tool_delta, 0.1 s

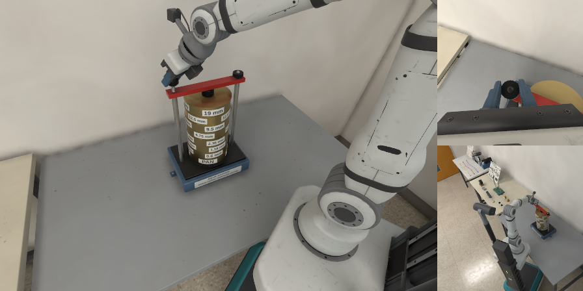R -123 320 585, -52 77 38, 60 1 80, 32. Base. Camera 1489, 2 70 71, 100 -3 0

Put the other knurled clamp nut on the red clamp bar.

R497500504500500500483 B500500500
